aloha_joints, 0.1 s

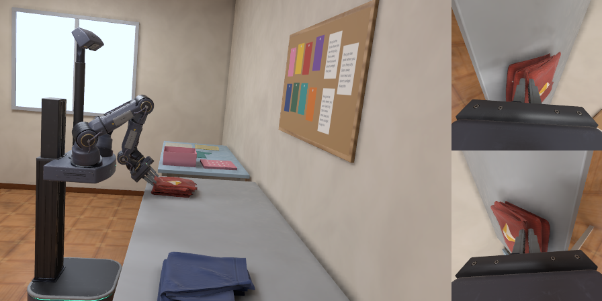R joints -28 67 -10 136 16 -67 -88, 412 -58 71, 75 17 -64, -65 0 -76, 7. L joints -46 77 -36 139 2 -67 -57, 412 101 71, 75 -17 -64, 65 0 76, 7. Torso joints 585. Base. Camera 561 -2178 642, 11 98 -16, 99 -10 10
[-0.810, 1.337, -0.635, 2.428, 0.029, -1.176, -0.992, 0.06, -0.493, 1.164, -0.168, 2.378, 0.282, -1.167, -1.540, 0.06, 0.585, 0.000, 0.000, 0.000]

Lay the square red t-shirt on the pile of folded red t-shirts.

[-0.780, 1.341, -0.594, 2.434, 0.056, -1.205, -1.032, 0.06, -0.490, 1.192, -0.165, 2.382, 0.282, -1.198, -1.530, 0.06, 0.584, 0.000, 0.000, 0.000]
